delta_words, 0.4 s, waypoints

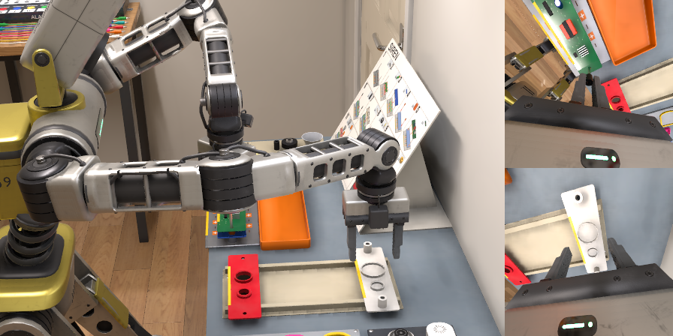R 182 846 1248, 0 100 0, 100 0 3, 68. L -83 810 1401, -1 100 0, 76 1 -65, 13. Base. Camera 912, -2 47 88, 100 5 0

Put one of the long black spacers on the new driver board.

R right 0 L down 11 tipaway 0 close 4 B500500500
